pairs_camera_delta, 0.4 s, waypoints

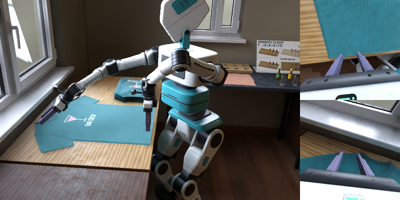R -609 110 1767, -75 65 16, -14 -39 91, 57. L -10 145 1728, -2 92 40, 7 -39 92, 58. Base. Camera 1651, 2 -92 -39

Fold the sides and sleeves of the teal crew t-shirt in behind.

R: position x=-16 y=+35 z=+12 rotation rx=-0.3 ry=+0.8 rz=+0.5 | L: position x=+2 y=+39 z=+12 rotation rx=-0.1 ry=+0.9 rz=+0.4 | base forward=+0 left=+0 turn_left=+0.0
